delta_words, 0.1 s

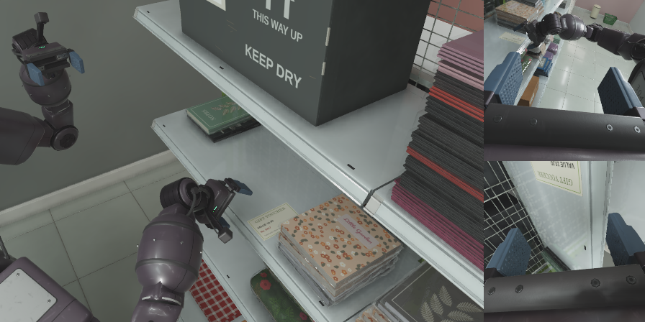R -20 748 737, 64 62 45, -53 78 -33, 94. L -450 499 958, 68 7 -73, -73 -4 -69, 94. Camera 1788, 0 64 77, 100 0 0

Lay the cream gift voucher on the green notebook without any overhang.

R right 14 down 26 near 35 cw 1 tipright 1 L right 0
